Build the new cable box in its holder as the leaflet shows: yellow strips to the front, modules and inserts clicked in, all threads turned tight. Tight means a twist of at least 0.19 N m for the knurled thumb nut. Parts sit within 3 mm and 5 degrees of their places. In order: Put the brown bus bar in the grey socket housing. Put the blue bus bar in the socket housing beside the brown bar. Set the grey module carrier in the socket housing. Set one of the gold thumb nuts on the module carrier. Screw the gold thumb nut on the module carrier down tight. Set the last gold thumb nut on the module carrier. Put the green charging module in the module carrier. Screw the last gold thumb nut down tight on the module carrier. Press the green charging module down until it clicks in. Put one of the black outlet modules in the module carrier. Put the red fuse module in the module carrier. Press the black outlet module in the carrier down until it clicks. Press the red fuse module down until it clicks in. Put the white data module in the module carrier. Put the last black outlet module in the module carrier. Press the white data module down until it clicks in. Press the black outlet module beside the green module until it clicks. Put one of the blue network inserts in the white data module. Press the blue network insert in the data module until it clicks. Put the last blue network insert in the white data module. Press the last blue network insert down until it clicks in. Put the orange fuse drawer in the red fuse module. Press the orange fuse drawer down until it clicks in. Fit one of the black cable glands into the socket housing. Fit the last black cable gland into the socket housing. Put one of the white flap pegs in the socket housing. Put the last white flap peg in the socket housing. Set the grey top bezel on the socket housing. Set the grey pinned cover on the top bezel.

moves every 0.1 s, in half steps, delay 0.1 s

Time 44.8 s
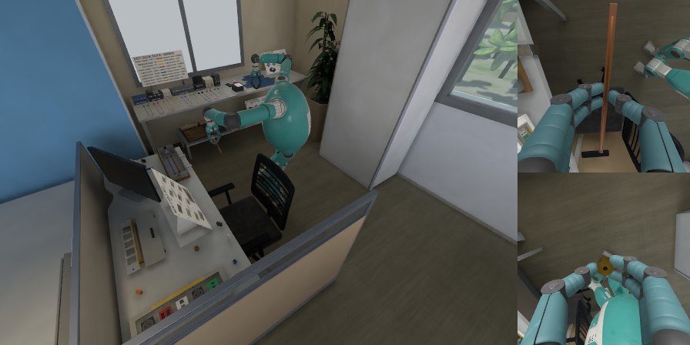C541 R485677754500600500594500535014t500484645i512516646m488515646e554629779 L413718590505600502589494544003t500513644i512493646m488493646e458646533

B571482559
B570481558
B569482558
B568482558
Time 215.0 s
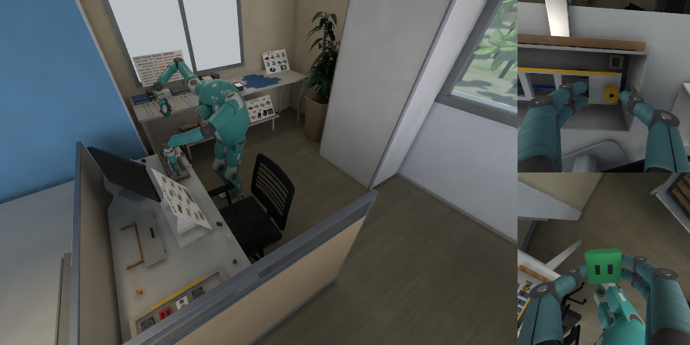C541 R289712702500600500532500595042t500471645i512529646m488529646e324626762 L346750550500600501554500416046t500532646i512469647m488469647e417669549

hold
hold
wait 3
L484500500
L470500503
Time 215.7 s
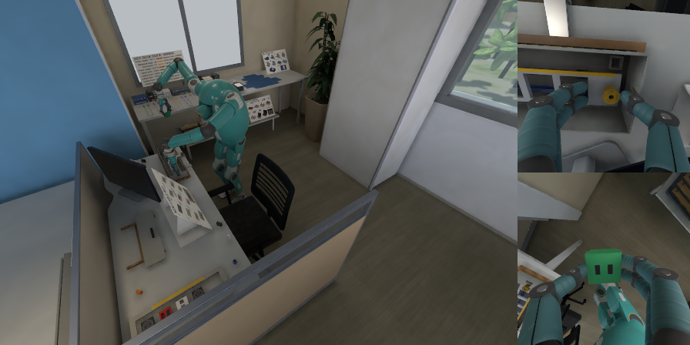C541 R289712702500600500532500595042t500471645i512529646m488529646e324626762 L346751550500600501554500416046t500532646i512469647m488469647e417669549

L468500511
L472500516
L480500525t500497499
L491500532
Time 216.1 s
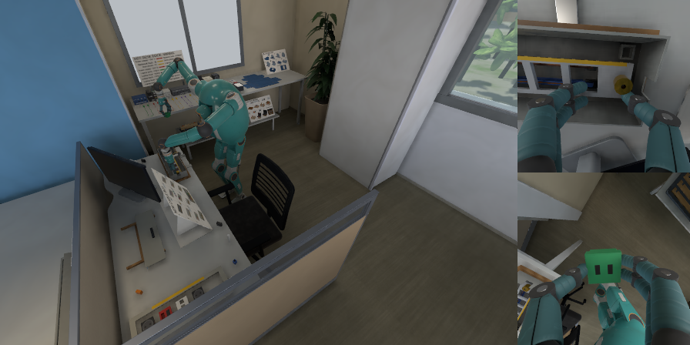C541 R289712702500600500532500595042t500471645i512529646m488529646e324626762 L340751551500600501554500416048t500534646i512469647m488469647e411670552

L504500533t500496499
L516500528t500496499
L528500519
L533502508
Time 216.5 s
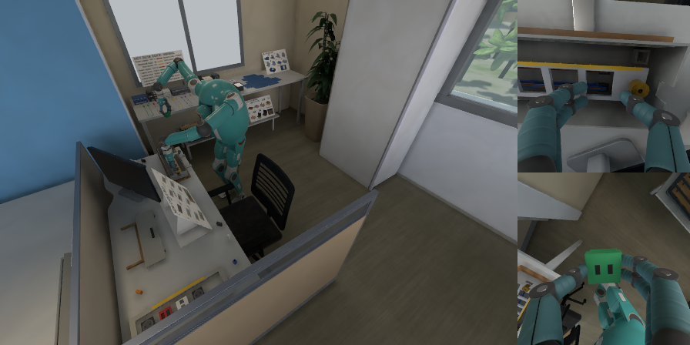C541 R289712702500600500532500595042t500471645i512529646m488529646e324626762 L339750557500600500553500415044t500530645i512469647m488469647e411670552

L532502493t500502501
L528502484t500504501
L524504472t500507502
L513504466t500509502
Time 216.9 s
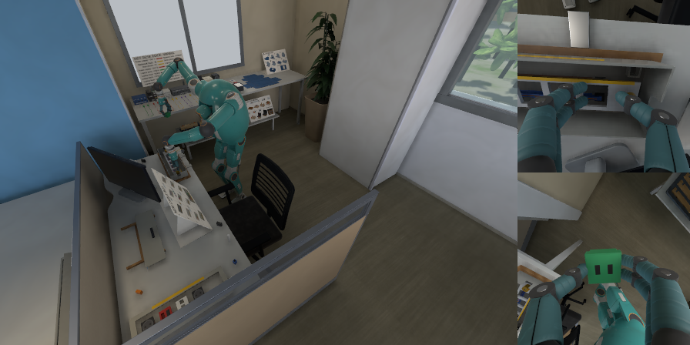C541 R289712702500600500532500595042t500471645i512529646m488529646e324626762 L345750558500600501554501416039t500525644i512469647m488469647e416669549

L501504459t500513503
L487504455t500516503
L473502456t500521504
L463502457t500526505
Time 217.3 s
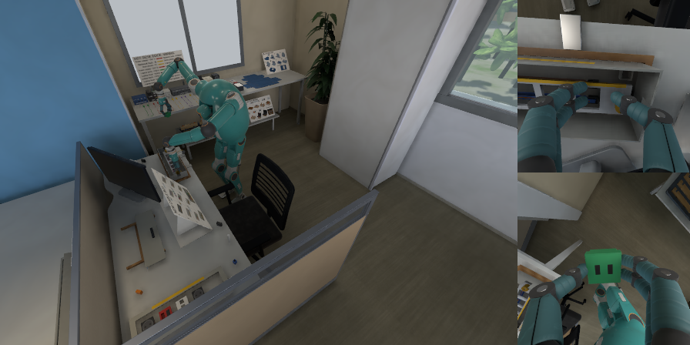C541 R290712703500600500532500595042t500471645i512529646m488529646e324626762 L347750555501600502554501416031t500517642i512469647m488469647e417670549

L460502462t500531505
L478514489t500533505
L494514515t500527502
L496498530t500506500
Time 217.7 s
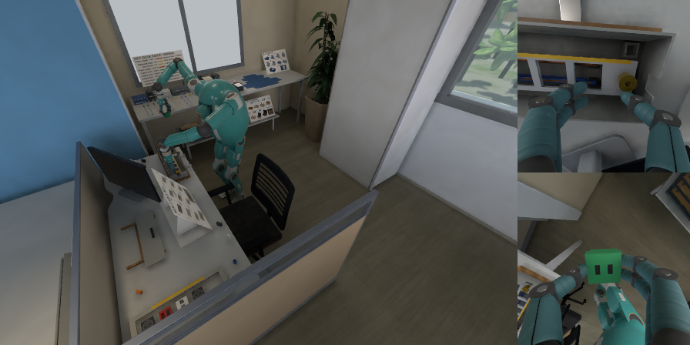C541 R289712702500600500532500595042t500471645i512529646m488529646e324626762 L339751551501600501554500416054t500540646i512469647m488469647e410670553

L503496530t500489500
L511502528t500481499
L523502528t500477499
L534502529t500475498
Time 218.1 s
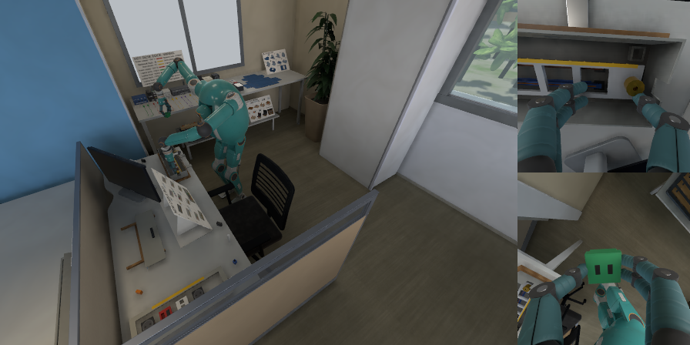C541 R289712702500600500532500595042t500471645i512529646m488529646e324626762 L339751554499600499553500415064t500550646i512469647m488469647e411670552

L541504525t500473497
L538508518t500471496
L516502500t500469495
L500496477t500480495
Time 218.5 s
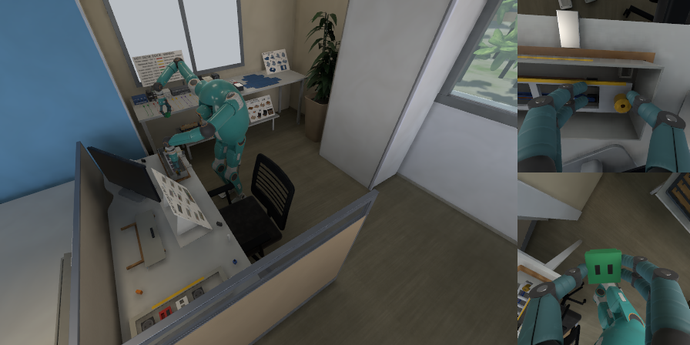C541 R290712702500600500532500595042t500471645i512529646m488529646e324626762 L347751556501600500553500415049t500535646i512469647m488469647e417669549

L491500469
L482498468t500499500
L478496475t500505502
Lt500505502
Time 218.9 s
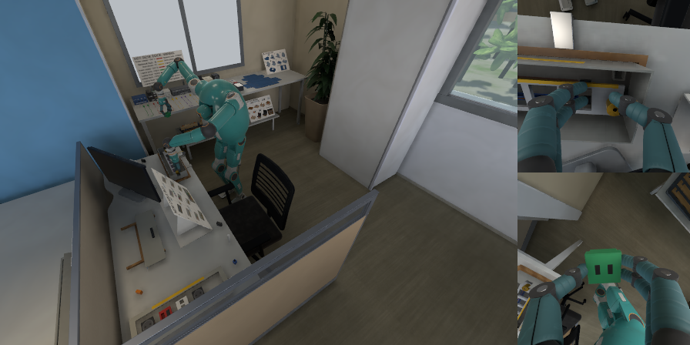C541 R290711702500600500532500595042t500471645i512529646m488529646e324626762 L348751552502600501555500416032t500518642i512469647m488469647e418670548

L485502502t500502501
Lt500501500
Lt500500499
Lt500499499
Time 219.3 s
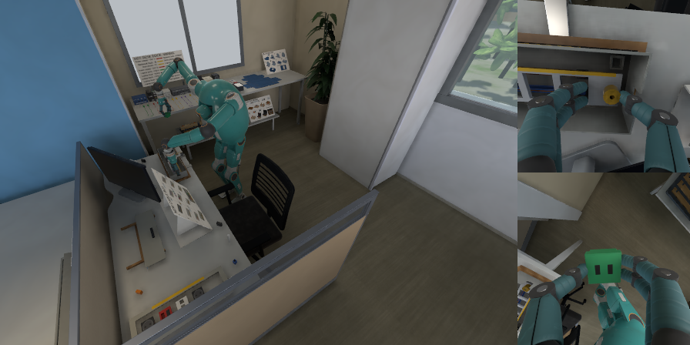C541 R289712702500600500532500595042t500471645i512529646m488529646e324626762 L346751550501600500554500416044t500530645i512469647m488469647e416670549

hold
Lt500498500
hold
hold
L484498500
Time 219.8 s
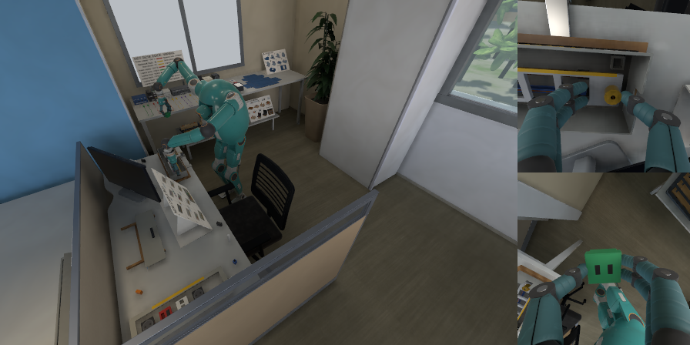C541 R289712702500600500532500595042t500471645i512529646m488529646e324626762 L345751550500600500554500416046t500532645i512469647m488469647e416670549

L473498498
L468498507
L471498518
L479500527
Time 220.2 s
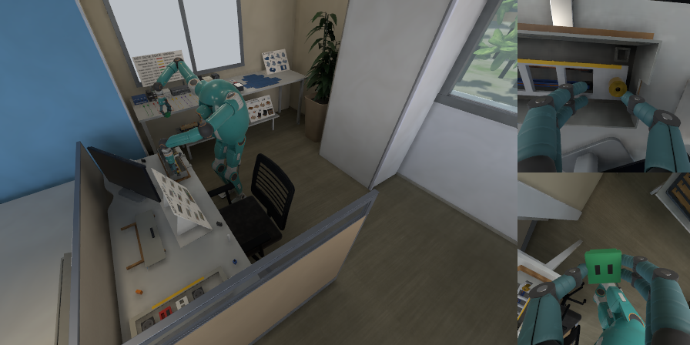C541 R289712702500600500532500595042t500471645i512529646m488529646e324626762 L341751550500600501554500416047t500533646i512469647m488469647e413670551

L491500532
L505500531t500495500
L516502528t500497500e511490490
L525502517
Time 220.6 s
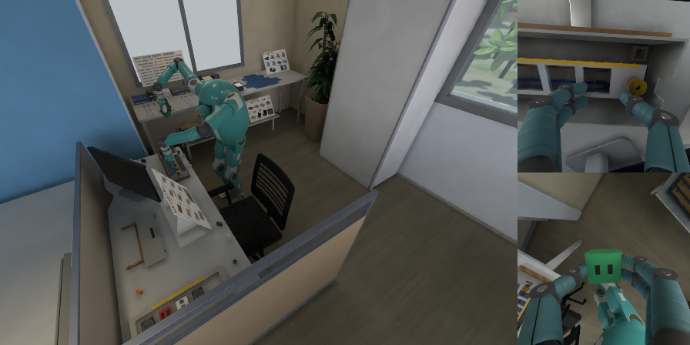C541 R289712702500600500532500595042t500471645i512529646m488529646e324626762 L339750556500600501554500416044t500530645i512469647m488469647e410670553

L530500508t500501500
L529500494t500503500
L526502483t500504500
L521502473t500507501
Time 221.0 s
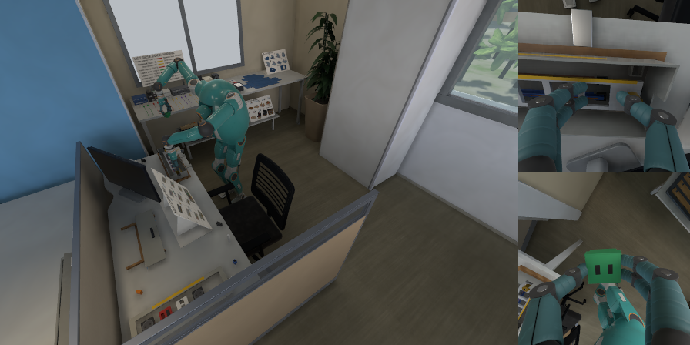C541 R289712702500600500532500595042t500471645i512529646m488529646e324626762 L344750558500600501554501416040t500526645i512469647m488469647e415668549

L512502465t500509501
L497502461t500511502
L483500462t500512502
L467498466t500512502
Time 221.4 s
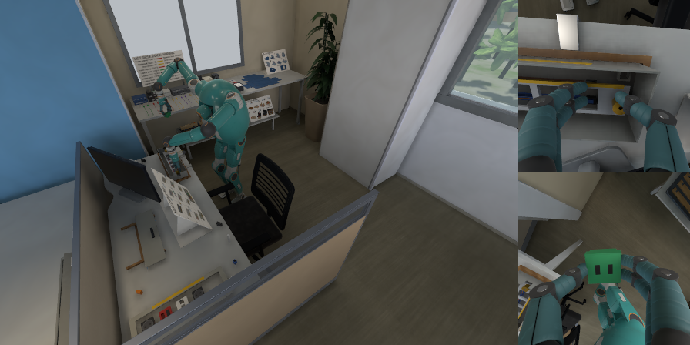C541 R290712702500600500532500595042t500471645i512529646m488529646e324626762 L348751554501600501554500416040t500526644i512469647m488469647e418668548

L462502489t500505501
L469502505t500500501
L475498515t500497500
L482498522t500495499
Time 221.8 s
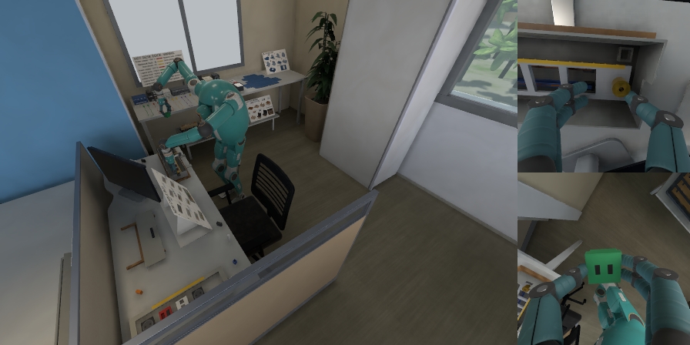C541 R289712702500600500532500595042t500471645i512529646m488529646e324626762 L341751550500600501554500416053t500539646i512469647m488469647e412670551

L490500529t500493499
L502502532t500492499
L515502530t500493499
L527502521t500495499
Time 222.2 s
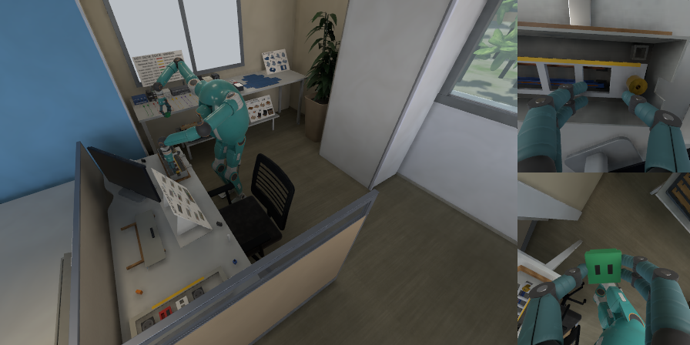C541 R289712702500600500532500595042t500471645i512529646m488529646e324626762 L338751556500600501553501415047t500533646i512469647m488469647e410669553

L533502508t500499500
L531500495
L528502484t500503501
L521502473t500505501
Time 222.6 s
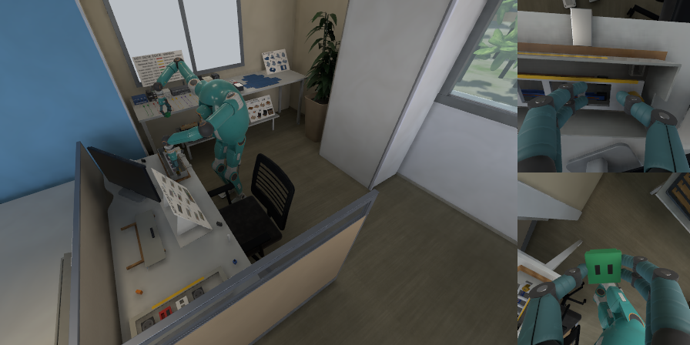C541 R289712702500600500532500595042t500471645i512529646m488529646e324626762 L344751558500600501554501416040t500526644i512469647m488469647e415669550

L512502465t500508501
L499502458t500512502
L486502457t500516503
L472500458t500520504
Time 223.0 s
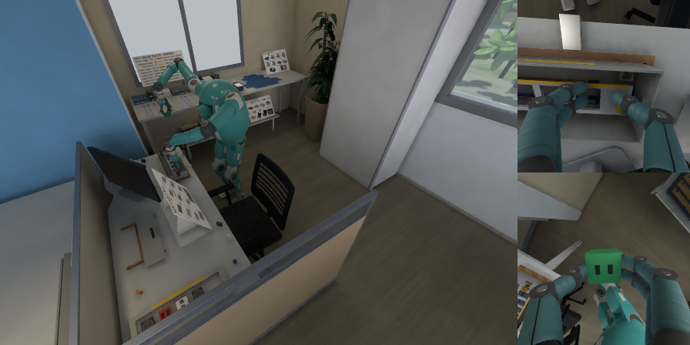C541 R290712703500600500532500595042t500471645i512529646m488529646e324626762 L347751555501600502554501416033t500519642i512469647m488469647e417669548

L460500458t500524504
L455500462t500528505
L473510479t500532505
L491516511t500529504
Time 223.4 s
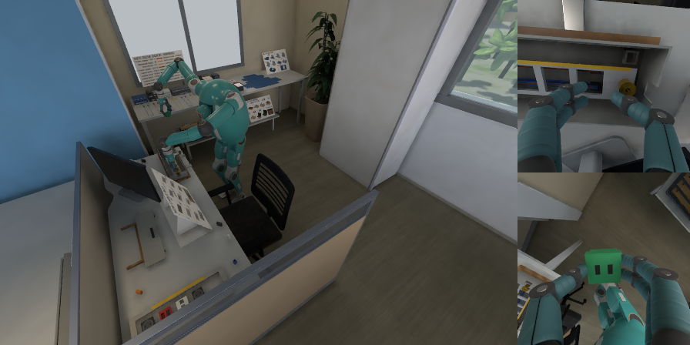C541 R289712703500600500532500595042t500471645i512529646m488529646e324626762 L340749552499600500555501416036t500522642i512469647m488469647e412669552

L497504528t500516500
L503496530t500502500
L513500529t500494500
L527500525t500487500
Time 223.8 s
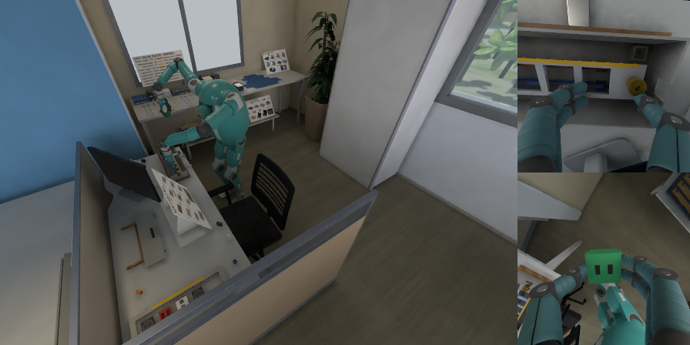C541 R289712702500600500532500595042t500471645i512529646m488529646e324626762 L339751555499600500553500415068t500554646i512469647m488469647e410670552

L537502524t500482500
L540504519t500477500
L526500506t500473499
L511498486t500474498
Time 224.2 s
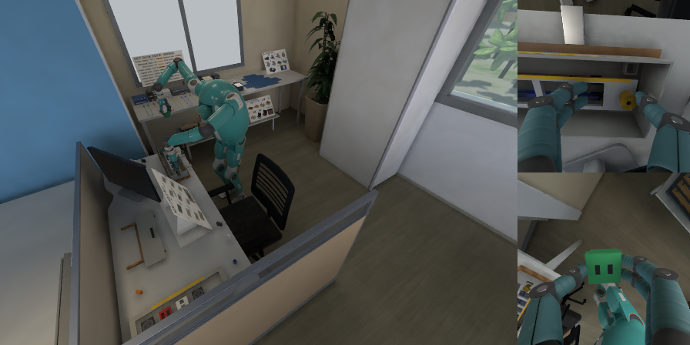C541 R290712702500600500532500595042t500471645i512529646m488529646e324626762 L346751556500600500553500415063t500549646i512469647m488469647e416669549

L501500475t500480497
L490498473t500485497
L480496474
L466496482t500493498
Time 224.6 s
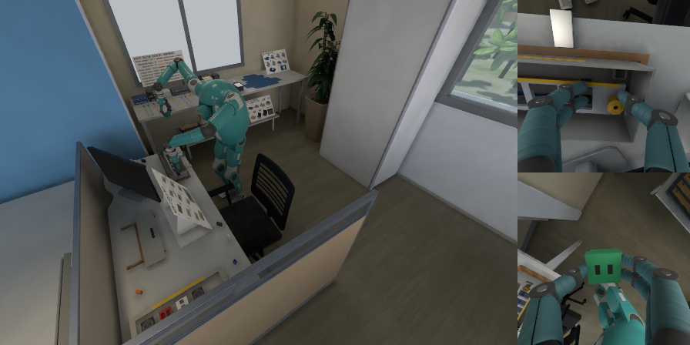C541 R290712702500600500532500595042t500471645i512529646m488529646e324626762 L348752552501600501554500416042t500528645i512469647m488469647e418669548

L458498492
L460498509t500493498
L467498520t500493498
L480500530
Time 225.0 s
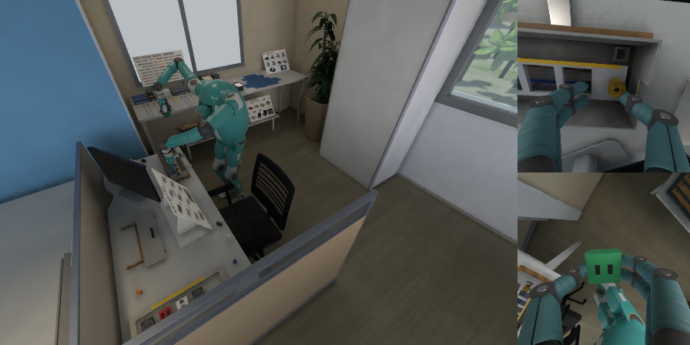C541 R289712702500600500532500595042t500471645i512529646m488529646e324626762 L341751549501600500554500416043t500529645i512469647m488469647e412670551

L491500532t500498500
L503500527t500506502
L513500524t500508502
L523502516t500507501
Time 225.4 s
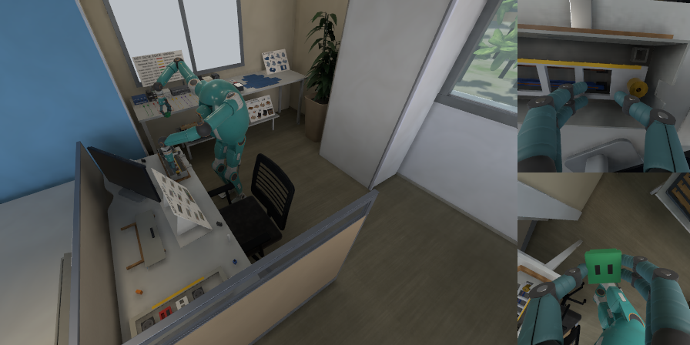C541 R289712702500600500532500595042t500471645i512529646m488529646e324626762 L339751556500600501554500416039t500525644i512469647m488469647e410670553

L528502507t500505501
L532502493t500506501
L530502481t500507501
L523502469t500508501
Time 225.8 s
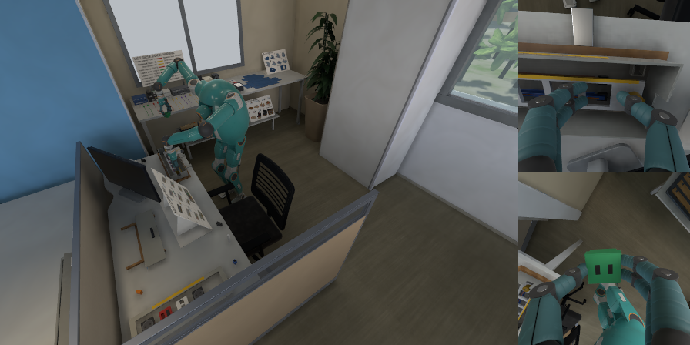C541 R289712702500600500532500595042t500471645i512529646m488529646e324626762 L344751559500600501553501415041t500527645i512469647m488469647e415669550

L511502462t500510501
L498502457t500513502
L487502460t500514502
L480498467t500514502
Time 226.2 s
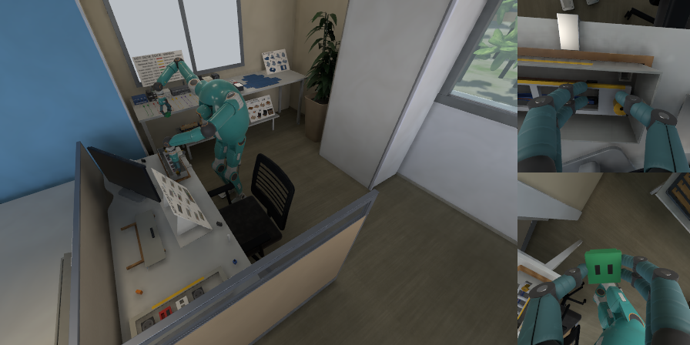C541 R290712703500600500532500595042t500471645i512529646m488529646e324626762 L348751554501600501554500416041t500527644i512469647m488469647e417669548

hold
Lt500497500
Lt500493499
Lt500493499
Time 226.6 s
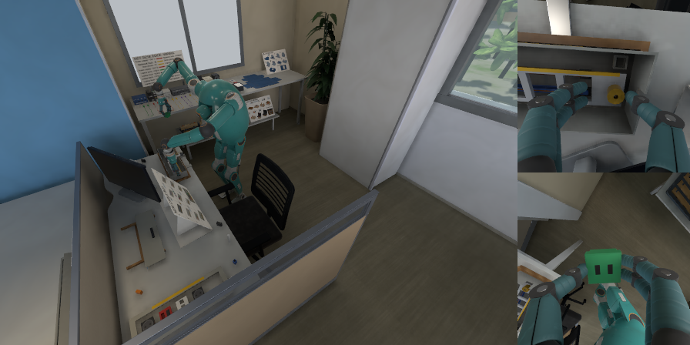C541 R289712702500600500532500595042t500471645i512529646m488529646e324626762 L345751550500600501554500416054t500540646i512469647m488469647e416669549

L501502498t500495499
Lt500495500
hold
L499500502t500495500
hold
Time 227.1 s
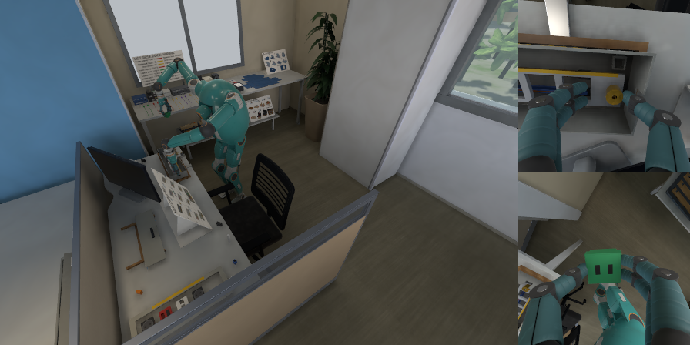C541 R289712702500600500532500595042t500471645i512529646m488529646e324626762 L345751550500600500554500416048t500534646i512469647m488469647e416669549

L496500502t500495499
L486500501
L474498501
L467498508t500495499
L469498517t500494499
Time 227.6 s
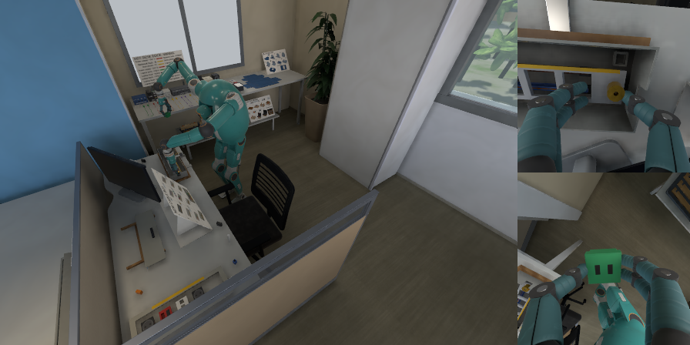C541 R289712702500600500532500595042t500471645i512529646m488529646e324626762 L343751549500600501554500416048t500534646i512469647m488469647e414670550

L479500527
L489500533
L504500533t500495499
L515500525
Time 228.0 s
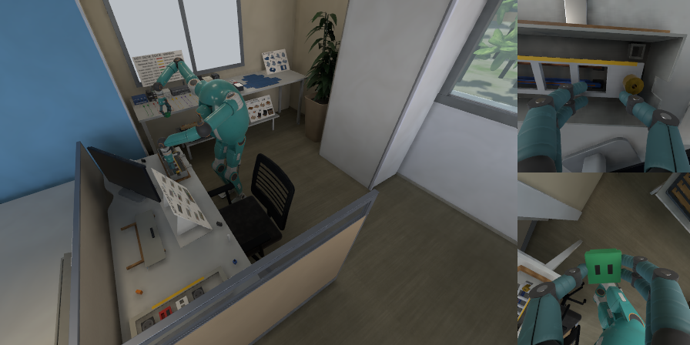C541 R289712702500600500532500595042t500471645i512529646m488529646e324626762 L338751554500600501554501416044t500530645i512469647m488469647e410670553

L523500516t500502500
L528502507t500504501
L529500494t500505501
L529502482t500507501
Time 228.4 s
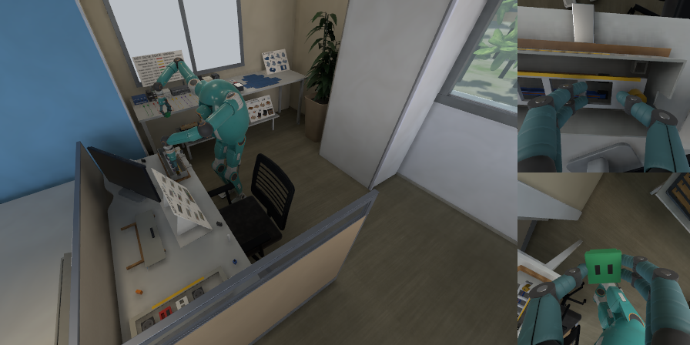C541 R289712702500600500532500595042t500471645i512529646m488529646e324626762 L343751559500600501554501416041t500527644i512469647m488469647e414669550

L522502471t500508501
L510502464t500510502
L497502459t500512502
L481500461t500512502
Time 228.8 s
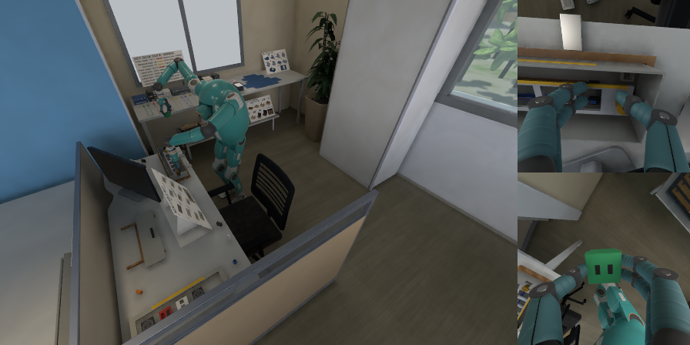C541 R289712702500600500532500595042t500471645i512529646m488529646e324626762 L348751555501600501554501416040t500526644i512469647m488469647e418669548

L466498471t500509501
L467500489
L471500506t500498500
L476500513t500496500
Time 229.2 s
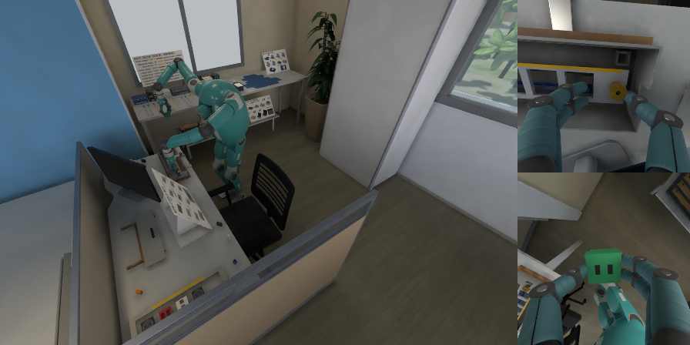C541 R289712702500600500532500595042t500471645i512529646m488529646e324626762 L342751550501600501554500416052t500538646i512469647m488469647e414670550

L484502523t500494500
L491500532t500493499
L501500533t500492499
L515500530t500493499
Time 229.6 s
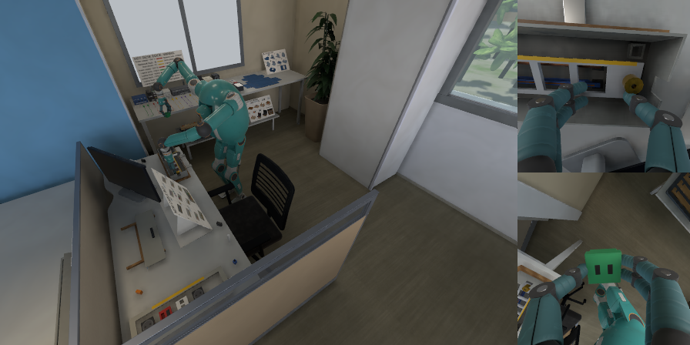C541 R289712702500600500532500595042t500471645i512529646m488529646e324626762 L338751554500600500554500416050t500536646i512469647m488469647e410670553

L528502519
L531500507
L529500494t500501500e525488485
L528502484t500504500
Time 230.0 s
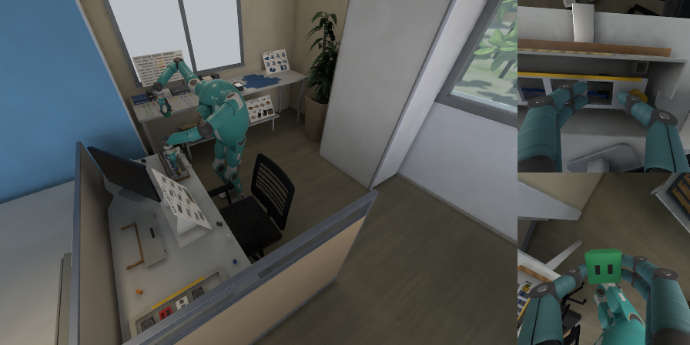C541 R289712702500600500532500595042t500471645i512529646m488529646e324626762 L343751559500600501554500416041t500527645i512469647m488469647e414669550

L519500472t500506501
L512502465t500508502
L499502458t500512502
L486502457t500515503
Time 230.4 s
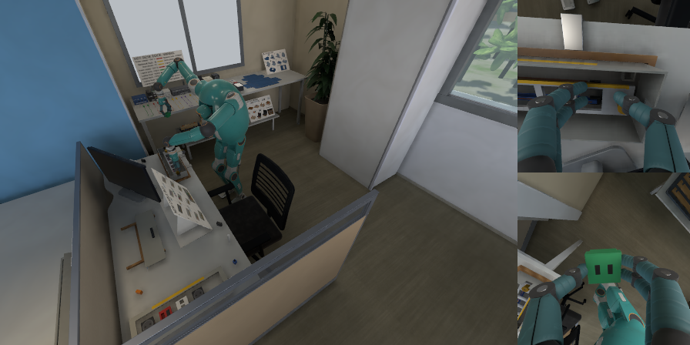C541 R289712703500600500532500595042t500471645i512529646m488529646e324626762 L347751556500600501554501416036t500522643i512469647m488469647e417668548

L471500459t500519503
L459500459t500522504
L449500465t500524504
L495506492501500498500i500503500m500502500 B500500500
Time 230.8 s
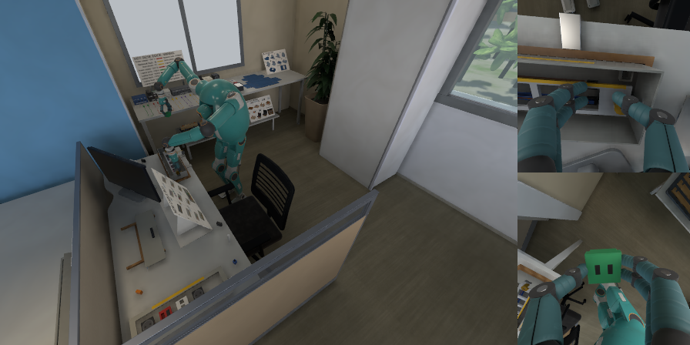C541 R290711703499600500532501595042t500471645i512529646m488529646e324626762 L347751555504600503556500417036t500522642i512469647m488469647e415669550

Lt500522504
Lt500522504
Lt500515502
Lt500506501
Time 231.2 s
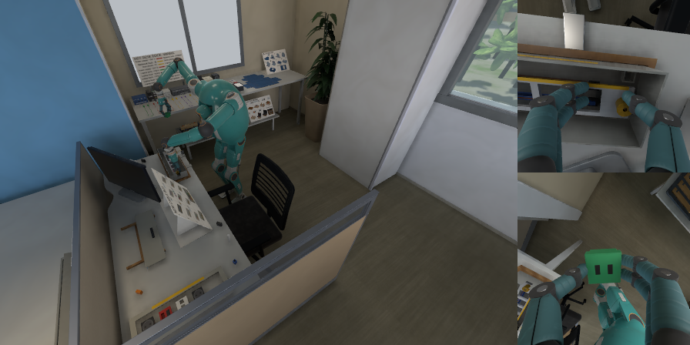C541 R289712702500600500532500595042t500471645i512529646m488529646e324626762 L347752555505600503557500418051t500539647i512471647m488471647e414669550

Lt500493500
L500500500499502502500t500501498i500503499m500503499
L504498498498504503500t500493497i500508498m500508498
L505494496499506506500t500487497i500512497m500512497
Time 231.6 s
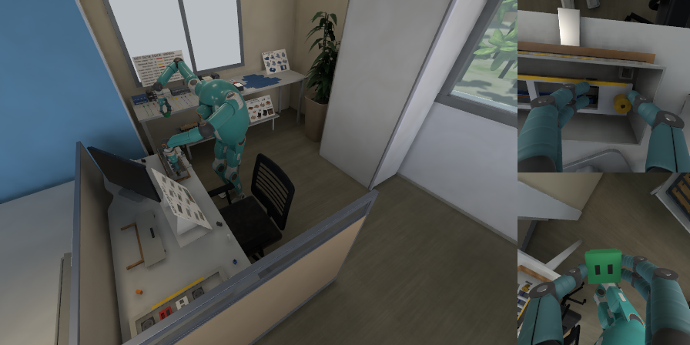C541 R289712702500600500532500595042t500471645i512529646m488529646e324626762 L346752554504600503556500417055t500544647i512472647m488472646e415669550

L505488491496506507500t500486498i500510498m500510498
L503484490497506505500t500484498i500512498m500512498
L495480488t500487498i500510499m500510499
L488484486t500496501i500487503m500488503
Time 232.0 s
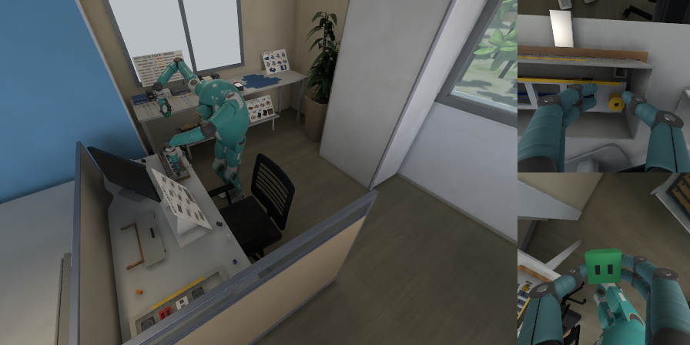C541 R290712702500600500532500595042t500471645i512529646m488529646e324626762 L348750552500600501552500415032t500533645i512485644m488484644e418668548

L485498486499500502500t500498501m500484503
L492512490
L497516493t500502501
L499518497
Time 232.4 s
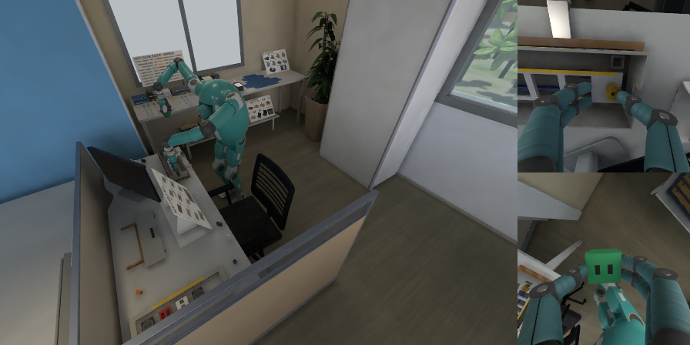C541 R289712702500600500532500595042t500471645i512529646m488529646e324626762 L345749550499600500552501415036t500527645i512474647m488474646e417667549

Lt500504502
hold
Lt500505502
L501516498t500506502
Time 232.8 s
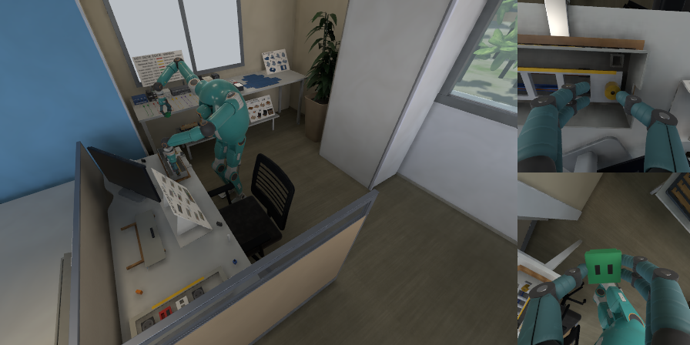C541 R290712702500600500532500595042t500471645i512529646m488529646e324626762 L345749550499600499552500415037t500527644i512472647m488472646e417668549

hold
Lt500506503
hold
Lt500499500
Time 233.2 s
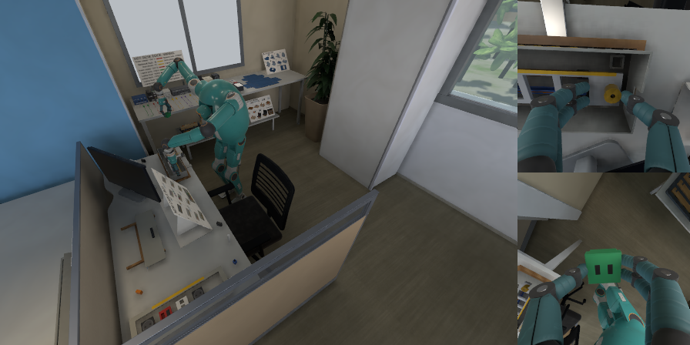C541 R289712702500600500532500595042t500471645i512529646m488529646e324626762 L345751549500600500552500415044t500533646i512472647m488472646e416669549

Lt500497499
hold
L495500501t500496499
L483500501501498498500t500497499
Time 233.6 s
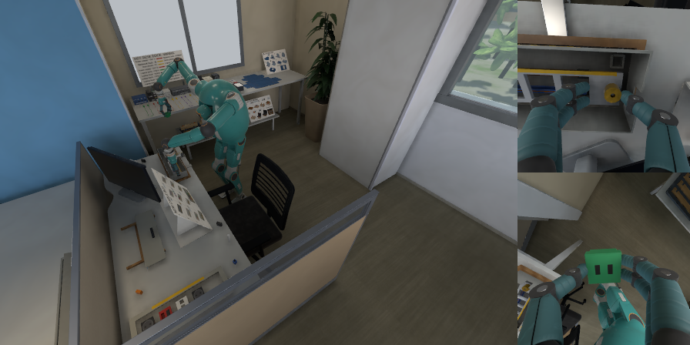C541 R289712702500600500532500595042t500471645i512529646m488529646e324626762 L345751549499600500552501415043t500532646i512472647m488472646e417669549

L473498507t500496499
L468498514500498500500t500496498
L473500521t500494498
L483500529t500494498
